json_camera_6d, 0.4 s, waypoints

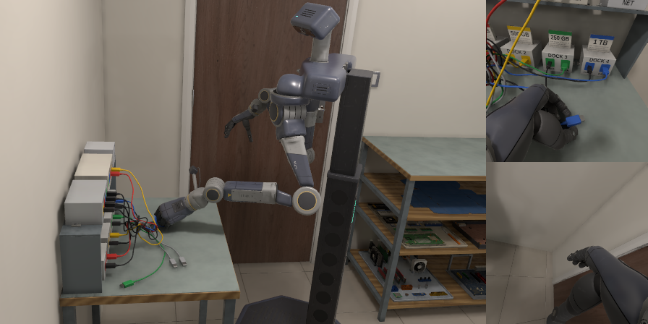R -20 -111 2238, -8 93 36, -95 -18 26, 96, tips 15 -12 123, 21 106 124, 4 106 125, -13 107 122, -28 104 102. L -277 196 1721, -39 49 78, 85 -13 51, 11, tips 16 -28 124, 15 -65 125, 6 -43 74, -10 -40 66, -22 -40 59. Base. Camera 834, 8 -93 -36
{"right": {"position": [-0.020, -0.111, 2.238], "rotation": [-0.302, 0.320, -0.898, -0.950, -0.177, 0.256], "gripper": 0.096, "thumb": [0.015, -0.012, 0.123], "index": [0.021, 0.106, 0.124], "middle": [0.004, 0.106, 0.125], "ring": [-0.013, 0.107, 0.122], "little": [-0.028, 0.104, 0.102]}, "left": {"position": [-0.277, 0.196, 1.721], "rotation": [-0.353, -0.861, 0.366, 0.848, -0.129, 0.513], "gripper": 0.011, "thumb": [0.016, -0.028, 0.124], "index": [0.015, -0.065, 0.125], "middle": [0.006, -0.043, 0.074], "ring": [-0.010, -0.040, 0.066], "little": [-0.022, -0.040, 0.059]}, "base": [0.000, 0.000, 0.000]}

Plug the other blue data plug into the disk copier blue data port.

{"right": {"position": [-0.020, -0.111, 2.238], "rotation": [-0.302, 0.319, -0.898, -0.950, -0.178, 0.256], "gripper": 0.096, "thumb": [0.015, -0.012, 0.123], "index": [0.021, 0.106, 0.124], "middle": [0.004, 0.106, 0.125], "ring": [-0.013, 0.107, 0.122], "little": [-0.028, 0.104, 0.102]}, "left": {"position": [-0.278, 0.195, 1.723], "rotation": [-0.354, -0.861, 0.366, 0.848, -0.131, 0.513], "gripper": 0.011, "thumb": [0.015, -0.029, 0.124], "index": [0.015, -0.064, 0.125], "middle": [0.006, -0.044, 0.074], "ring": [-0.010, -0.040, 0.066], "little": [-0.022, -0.040, 0.059]}, "base": [0.000, 0.000, 0.000]}
